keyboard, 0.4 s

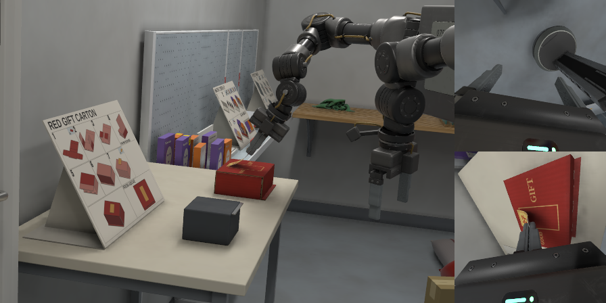R 100 385 1975, -49 86 12, 84 50 -21, 0. L 348 341 1295, 5 99 12, 64 -12 76, 110. Base. Camera 506, 1 20 98, 100 -7 0

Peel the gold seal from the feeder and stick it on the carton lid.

R> d6 f2 s2 x1
